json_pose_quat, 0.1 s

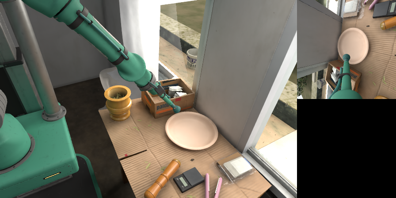R 115 623 128, 6 61 -79, 30 -76 -57, 40. Camera 647 217 704, -70 36 -62, 45 89 0
{"arm": {"position": [0.115, 0.623, 0.128], "rotation": [0.316, -0.936, -0.136, -0.075], "gripper": 0.040}}

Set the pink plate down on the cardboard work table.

{"arm": {"position": [0.137, 0.645, 0.097], "rotation": [0.276, -0.953, -0.101, -0.066]}}
